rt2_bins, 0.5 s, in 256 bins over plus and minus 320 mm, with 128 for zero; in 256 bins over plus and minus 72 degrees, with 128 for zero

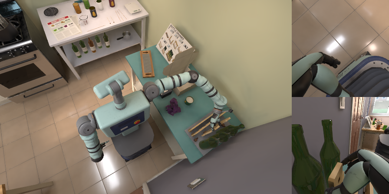R -363 -577 1011, -70 -6 -71, -9 100 0, 39, tips 12 4 104, 13 75 106, 5 37 62. L 32 267 468, 15 -77 -62, -1 -63 78, 81, tips 13 10 103, 18 -89 104, 3 -90 105. Base. Camera -309 46 2036, 36 -24 -90, -47 -88 4

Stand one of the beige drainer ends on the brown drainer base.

0 128 128 128 128 128 128 211 129 137 127 129 118 127 128 128 127 128 128 128 128 128 128 0 128 128 128 128 128 128 128 128 128 128 128 128
